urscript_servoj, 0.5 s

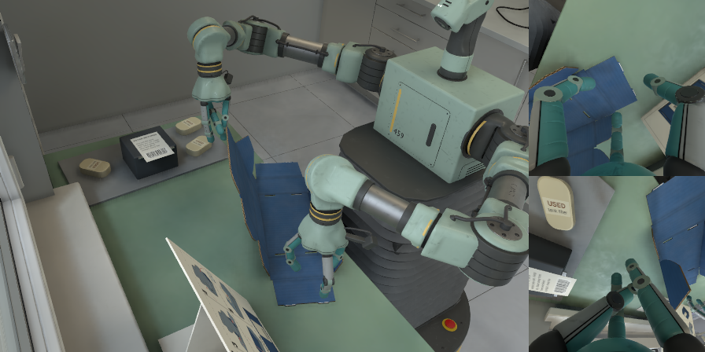R joints 95 55 -74 96 -121 123 87, 500 -300 138, 6 20 -98, -8 98 20, 33, tips 0 34 130, 16 15 157, -16 8 155. L joints 97 34 -88 100 -127 120 92, 506 167 74, 2 6 -100, 39 92 6, 75, tips 0 51 146, 37 -22 144, -37 -22 144. Torso joints 180. Base. Camera 955 639 839, -43 -65 -63, -85 52 4
servoj([1.6642, 0.9676, -1.2935, 1.6815, -2.1077, 2.1486, 1.5144]) # right
rq_move(196) # right
set_thumb([0.000, 0.034, 0.130]) # right
set_index([0.016, 0.015, 0.157]) # right
set_middle([-0.016, 0.008, 0.155]) # right
servoj([1.6944, 0.5899, -1.5362, 1.7442, -2.2174, 2.0970, 1.6141]) # left
rq_move(120) # left
set_thumb([0.000, 0.051, 0.146]) # left
set_index([0.037, -0.022, 0.144]) # left
set_middle([-0.037, -0.022, 0.144]) # left
set_torso([0.180])
set_base([0.000, 0.000, 0.0000])

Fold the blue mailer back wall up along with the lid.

servoj([1.6625, 0.9670, -1.2938, 1.6799, -2.1080, 2.1470, 1.5140]) # right
set_index([0.017, 0.015, 0.157]) # right
servoj([1.7472, 0.5466, -1.5039, 2.0907, -2.1262, 1.9753, 1.2109]) # left
rq_move(175) # left
set_thumb([0.000, 0.029, 0.132]) # left
set_index([0.025, -0.015, 0.133]) # left
set_middle([-0.024, -0.015, 0.132]) # left
set_base([0.000, 0.000, 0.0001])
